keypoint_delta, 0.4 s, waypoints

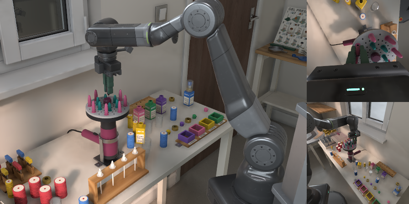R -153 563 1184, 0 100 0, 61 0 -79, 11. Base. Camera 831, 1 46 89, 100 -2 0

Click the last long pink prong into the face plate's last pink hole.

R500516501506500490493500507 B500500500
